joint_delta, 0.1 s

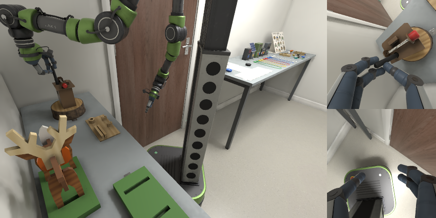R joints 40 -9 35 55 -59 4, 231 -201 651, 32 5 -95, -7 -99 -7, 70, tips 0 -44 145, 12 43 146, -12 43 146. L joints 3 27 73 0 -99 -92, 628 159 1040, 0 -64 -77, -1 77 -64, 1, tips 0 12 144, 12 -14 147, -12 2 142. Torso joints 816. Base. Camera 49 871 1312, 5 -85 -52, -99 -9 5

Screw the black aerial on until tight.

R501500500499500500501t500500500i500500500m500500500 L478598337499566172499t500492497i500514494m500501499 B500500500
